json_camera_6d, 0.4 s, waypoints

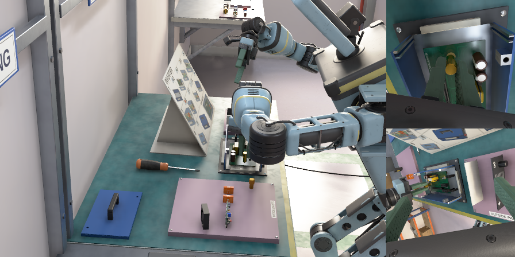R 167 -208 2154, -31 87 -37, 3 40 92, 110. L 168 78 1865, -3 91 42, -90 -21 39, 14. Base. Camera 877, 3 -91 -41
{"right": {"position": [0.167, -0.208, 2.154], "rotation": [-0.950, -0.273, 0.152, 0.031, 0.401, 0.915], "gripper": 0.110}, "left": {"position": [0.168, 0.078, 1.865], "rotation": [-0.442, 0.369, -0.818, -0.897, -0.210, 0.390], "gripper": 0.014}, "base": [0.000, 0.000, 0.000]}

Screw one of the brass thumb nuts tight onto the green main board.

{"right": {"position": [0.167, -0.208, 2.154], "rotation": [-0.950, -0.273, 0.152, 0.031, 0.401, 0.915], "gripper": 0.110}, "left": {"position": [0.168, 0.080, 1.866], "rotation": [-0.618, 0.317, -0.719, -0.785, -0.281, 0.551], "gripper": 0.000}, "base": [0.000, 0.000, 0.000]}
